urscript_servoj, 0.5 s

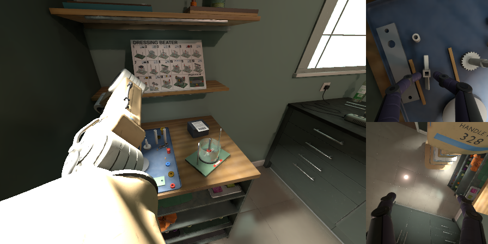R joints 170 19 -118 104 -84 71 68, 255 -203 426, 0 0 -100, 0 100 0, 126, tips 0 -74 146, 0 74 147. L joints 122 64 103 73 52 14 -85, 68 767 40, 9 14 -99, 86 -51 0, 24, tips 0 21 146, 0 -20 147. Torso joints 536. Base. Head 61 31. Camera 61 81 568, 42 75 -52, 87 -49 0
servoj([2.9619, 0.3345, -2.0680, 1.8098, -1.4632, 1.2416, 1.1888]) # right
rq_move(0) # right
set_thumb([0.000, -0.074, 0.146]) # right
set_index([0.000, 0.074, 0.147]) # right
servoj([2.1350, 1.1204, 1.7944, 1.2792, 0.9059, 0.2437, -1.4862]) # left
rq_move(207) # left
set_thumb([0.000, 0.021, 0.146]) # left
set_index([0.000, -0.020, 0.147]) # left
set_torso([0.536])
set_base([0.000, 0.000, 0.0000])
set_head([1.0595, 0.5426])

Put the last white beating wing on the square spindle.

servoj([2.9619, 0.3348, -2.0688, 1.8099, -1.4633, 1.2413, 1.1880]) # right
servoj([2.0987, 1.1453, 1.8647, 1.2652, 0.8629, 0.2354, -1.4996]) # left
rq_move(210) # left
set_thumb([0.000, 0.019, 0.146]) # left
set_index([0.000, -0.017, 0.147]) # left
set_base([0.000, 0.000, 0.0001])
set_head([1.0604, 0.5397])
